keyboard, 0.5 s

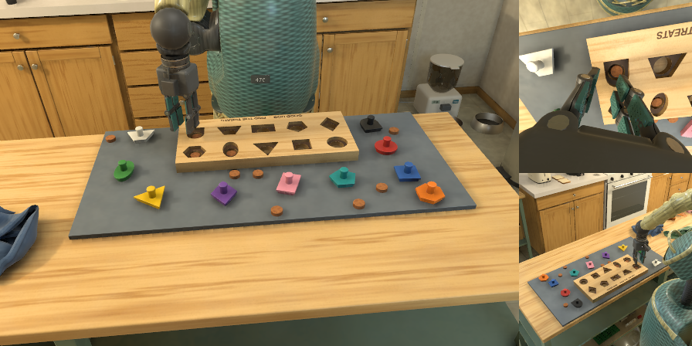R -199 563 969, 0 100 0, 94 0 -34, 31. Base. Camera 645, -1 60 80, 100 2 0

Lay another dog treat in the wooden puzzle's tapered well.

> a119 r5 w1 z5
